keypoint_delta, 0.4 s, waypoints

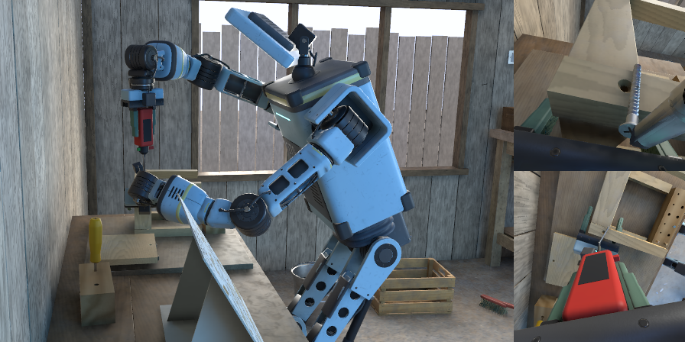R -317 269 1773, 1 100 2, 75 -2 66, 42. L -326 506 1834, -15 49 86, 99 2 16, 80. Base. Camera 1405, 0 21 98, 100 -2 0

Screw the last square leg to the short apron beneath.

R500497501509500507491500491 L500500500 B500500500
